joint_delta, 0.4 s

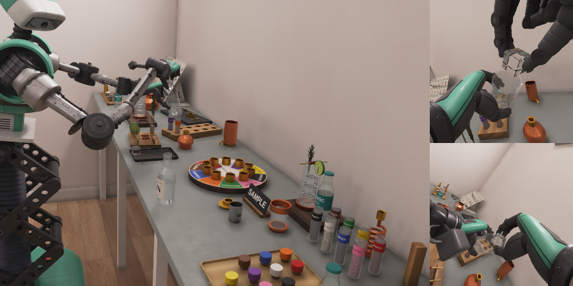R joints 56 29 -31 102 74 -53 -16, 575 0 295, 33 53 -78, 41 66 62, 25, tips 15 26 124, 24 66 126, 6 67 125, -10 42 56, -22 42 51. L joints 76 35 -81 110 -6 -86 110, 615 69 200, 71 -11 -70, -66 -45 -60, 53, tips 15 -14 124, 23 -81 125, 7 -82 125, -10 -43 56, -22 -42 51. Torso joints 239. Base. Camera 140 -1578 568, 37 88 -30, 93 -36 7

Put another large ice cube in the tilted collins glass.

R489488494494486523495485t501515496i499491498m501494498r500500500l500500500 L500501500502499499499485t502469492i499515498m499516496r500500500l500500500 B500500500
